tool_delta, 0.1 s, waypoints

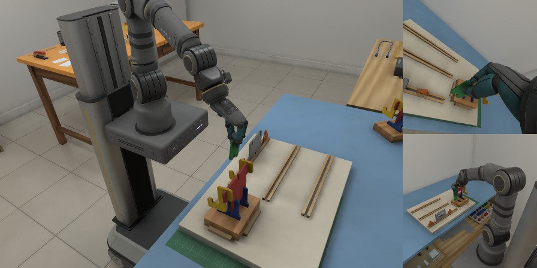R 61 422 574, 0 100 -2, 62 -1 -78, 0, tips 12 34 105, 13 47 106, 5 37 55. Base. Camera 586, -3 56 83, 100 5 0

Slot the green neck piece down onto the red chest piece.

R494507472498499534501t501508498i501492497m500500500 B500499500
